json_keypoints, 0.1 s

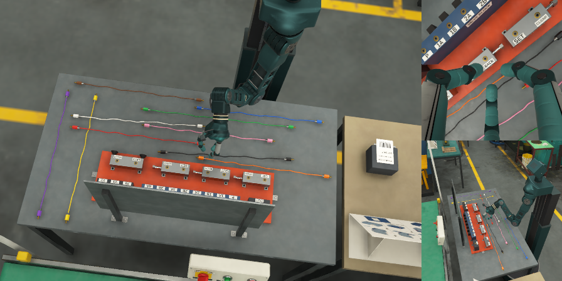R 430 -205 179, 41 -18 -89, -87 -37 -32, 30, tips 0 -23 152, 20 12 152, -20 12 152. Base. Camera 1121 -225 1927, -39 1 -92, -12 99 6
{"arm": {"points": [380.6, -183.2, 286.1, 451.5, -196.0, 186.9, 407.9, -214.3, 170.7], "thumb": [0.0, -23.2, 152.4], "index": [20.2, 11.7, 152.1], "middle": [-20.2, 11.7, 152.1]}, "base": [0.0, 0.0, 0.000]}

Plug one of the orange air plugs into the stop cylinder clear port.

{"arm": {"points": [370.7, -206.6, 275.0, 436.6, -218.6, 172.3, 390.4, -229.8, 156.2], "index": [20.4, 11.9, 152.2], "middle": [-20.4, 11.9, 152.2]}}
